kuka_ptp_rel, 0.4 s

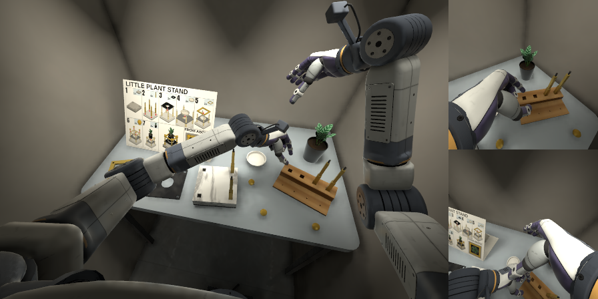R joints 57 12 -16 100 41 -101 46, 620 -81 1212, 0 53 -85, 100 0 0, 96, tips 15 -12 123, 21 106 124, 4 106 125, -13 107 122, -28 104 102. L joints 51 15 -60 90 50 -53 54, 564 -122 989, -20 -59 -78, -95 32 0, 19, tips 14 -23 124, 15 -71 125, 6 -43 74, -10 -41 66, -21 -39 59. Torso joints 770. Base. Camera 127 15 1479, 65 13 -75, 19 -98 0

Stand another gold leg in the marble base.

R: PTP_REL {A1 -0.01, A2 -0.01, A3 -0.02, A4 0.06, A5 -0.02, A6 -0.02, A7 0.03}
L: PTP_REL {A1 2.57, A2 -13.25, A3 -3.73, A4 -20.30, A5 4.28, A6 7.95, A7 -9.89}
